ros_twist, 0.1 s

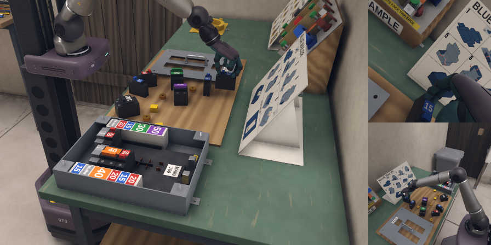R 693 14 101, 0 0 -100, 100 8 0, 36, tips 15 22 124, 23 73 126, 6 73 125, -10 41 57, -22 41 52. Base. Camera 850 -1158 672, -22 80 -56, 96 27 1

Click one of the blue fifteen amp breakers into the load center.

twist: {linear: {x: 0.001, y: -0.006, z: 0.159}, angular: {x: 0.00, y: 0.00, z: 0.00}}
gripper: {position: 0.021}
thumb: {thumb_x: 0.000, thumb_y: 0.000, thumb_z: 0.000}
index: {index_x: 0.000, index_y: 0.000, index_z: 0.000}
middle: {middle_x: 0.000, middle_y: 0.000, middle_z: 0.000}
ring: {ring_x: -0.009, ring_y: 0.009, ring_z: -0.013}
little: {little_x: 0.000, little_y: 0.000, little_z: 0.000}
cmd_vel: {linear: {x: 0.000, y: 0.000}, angular: {z: 0.00}}
